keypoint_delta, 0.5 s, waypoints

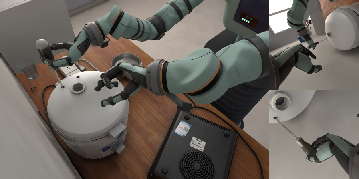R -226 383 397, -99 10 5, -4 7 -100, 23, tips 13 20 105, 20 56 106, 5 56 105. L -64 351 247, -81 47 -36, 41 0 -91, 15, tips 13 -20 104, 13 -59 105, 5 -37 62. Camera 778, 1 80 59, 100 -1 0

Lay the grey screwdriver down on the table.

R496504550501501396523498428t504518495i499491498m500493497 L499500500498501505502501497t500500500i500500500m500500500
